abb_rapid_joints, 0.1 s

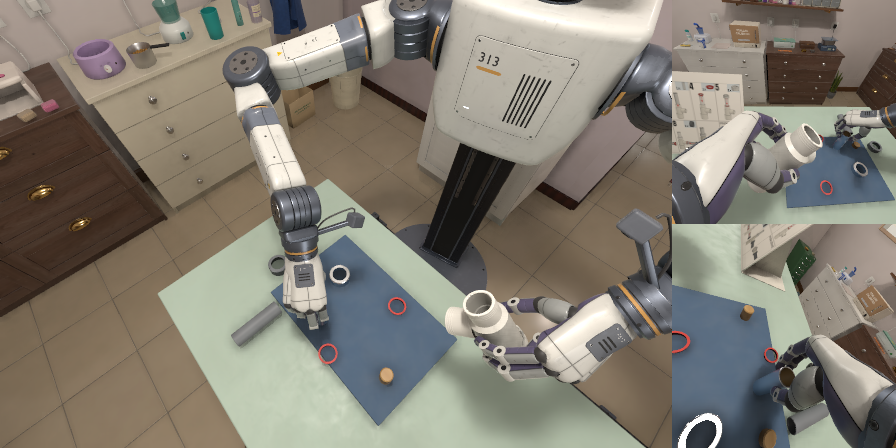R joints 75 47 -91 103 63 -46 24, 568 -125 897, 0 0 -100, 76 64 0, 24, tips 15 26 124, 24 64 125, 6 66 125, -10 41 65, -21 39 58. L joints 46 57 -33 125 70 -69 68, 498 147 1075, -5 -62 -78, -100 1 6, 45, tips 15 -17 124, 23 -76 125, 6 -77 125, -10 -42 56, -22 -41 51. Torso joints 709. Base. Camera 720 55 1529, -44 -35 -83, -57 82 -4
T_ROB_R: MoveAbsJ [75.3,46.6,-90.8,102.7,63.3,-46.4,23.6], vmax, fine, tool0;
T_ROB_R: g_MoveTo 24.0;
T_ROB_R: Set_thumb [15.4,25.8,124.4];
T_ROB_R: Set_index [24.1,63.9,125.3];
T_ROB_R: Set_middle [6.0,65.6,125.0];
T_ROB_R: Set_ring [-9.7,40.5,64.7];
T_ROB_R: Set_little [-21.4,39.4,58.4];
T_ROB_L: MoveAbsJ [45.7,57.0,-33.4,125.4,70.1,-68.9,67.8], vmax, fine, tool0;
T_ROB_L: g_MoveTo 44.6;
T_ROB_L: Set_thumb [15.2,-16.8,124.3];
T_ROB_L: Set_index [23.3,-76.2,125.3];
T_ROB_L: Set_middle [6.3,-76.5,125.3];
T_ROB_L: Set_ring [-9.9,-42.4,55.9];
T_ROB_L: Set_little [-21.7,-41.4,50.7];
Set_torso [708.8];
Set_base [0.0,0.0,0.0];

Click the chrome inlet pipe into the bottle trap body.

T_ROB_R: g_MoveTo 8.2;
T_ROB_R: Set_thumb [19.3,63.7,108.4];
T_ROB_R: Set_index [21.0,45.0,118.4];
T_ROB_R: Set_middle [5.1,46.7,117.2];
T_ROB_R: Set_ring [-9.7,40.5,61.8];
T_ROB_R: Set_little [-20.4,39.3,56.0];
T_ROB_L: g_MoveTo 29.7;
T_ROB_L: Set_thumb [18.3,-56.3,111.2];
T_ROB_L: Set_index [21.5,-54.6,120.3];
T_ROB_L: Set_middle [5.3,-55.9,118.2];
T_ROB_L: Set_ring [-10.0,-42.7,55.9];
T_ROB_L: Set_little [-21.0,-40.6,51.1];
